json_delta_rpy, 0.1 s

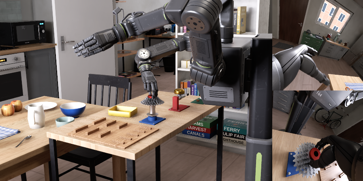R 424 -141 125, -2 1 -100, -67 74 2, 43, tips 13 12 104, 20 67 105, 6 68 105, -9 34 55, -18 33 50. L 450 406 424, 89 4 -45, 4 -100 0, 81, tips 13 10 103, 18 -89 104, 3 -89 105, -11 -90 102, -24 -88 86. Base. Camera -246 1493 567, 41 -88 -23, -91 -41 -3

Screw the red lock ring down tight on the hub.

{"right": {"grip": 0.30, "thumb": {"thumb_x": 0.0, "thumb_y": 8.4, "thumb_z": -1.9}, "index": {"index_x": -0.9, "index_y": -2.8, "index_z": -0.9}, "middle": {"middle_x": 0.0, "middle_y": -3.2, "middle_z": -0.7}}}
